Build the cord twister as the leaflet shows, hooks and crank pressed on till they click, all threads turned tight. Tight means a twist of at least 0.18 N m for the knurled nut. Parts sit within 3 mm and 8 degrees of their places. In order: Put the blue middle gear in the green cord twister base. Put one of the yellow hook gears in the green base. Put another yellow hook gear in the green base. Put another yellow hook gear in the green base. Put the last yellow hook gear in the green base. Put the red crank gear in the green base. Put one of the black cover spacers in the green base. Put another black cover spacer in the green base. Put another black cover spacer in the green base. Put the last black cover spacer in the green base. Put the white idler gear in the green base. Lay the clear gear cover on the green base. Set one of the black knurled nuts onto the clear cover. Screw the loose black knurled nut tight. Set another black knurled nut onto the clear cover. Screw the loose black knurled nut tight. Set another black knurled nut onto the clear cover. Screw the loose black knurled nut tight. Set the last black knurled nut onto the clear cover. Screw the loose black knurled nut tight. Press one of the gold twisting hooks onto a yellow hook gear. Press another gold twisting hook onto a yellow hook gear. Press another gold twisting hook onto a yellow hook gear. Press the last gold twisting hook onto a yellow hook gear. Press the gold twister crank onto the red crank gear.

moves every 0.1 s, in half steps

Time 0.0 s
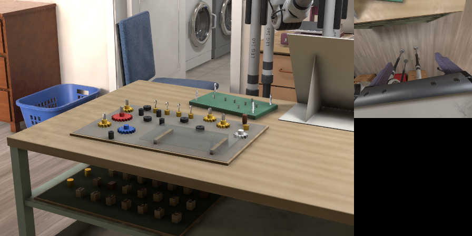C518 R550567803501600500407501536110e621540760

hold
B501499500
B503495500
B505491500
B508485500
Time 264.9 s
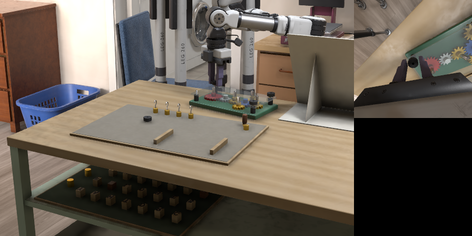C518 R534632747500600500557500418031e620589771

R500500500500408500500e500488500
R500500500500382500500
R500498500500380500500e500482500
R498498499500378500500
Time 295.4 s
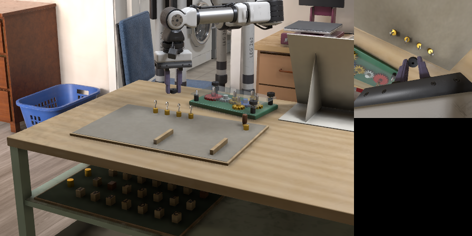C518 R499626704500600499404500472024e578569745

R548500558502414501500e563482527
R552500559502414501500e563482530
R553500562502414501500e564478534
R554502565502418501500e562478538
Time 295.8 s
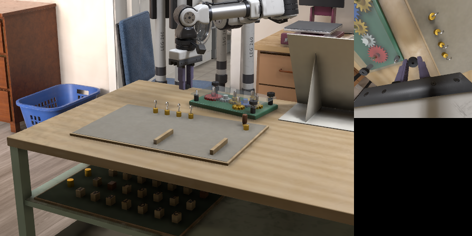C518 R509626716500600500436500423024e590565751

R553504562500426500500e558478540
R542506548501448498500e545484532
R527508532503474499500e528492520
R512506517502492501500
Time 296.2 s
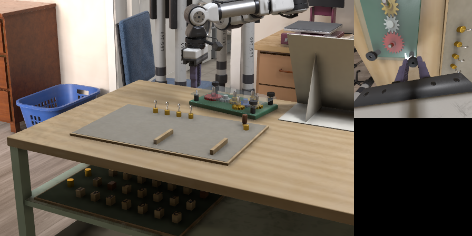C518 R517627725501600500463501407024e600561757

R504504506500498500500
hold
hold
hold
R503506499
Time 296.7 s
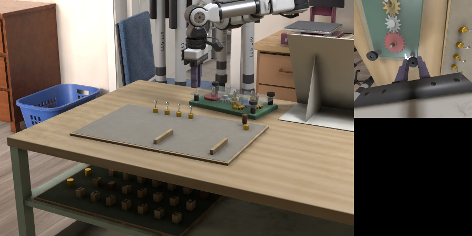C518 R517628726501600500463500407024e600561757

R503512499
R502516501
R500514500
R500514500
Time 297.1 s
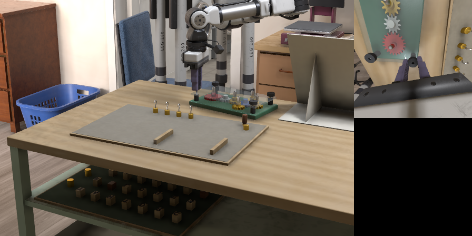C518 R517630726501600500463500407024e601563757

R500514500
hold
hold
R500502500500544500500
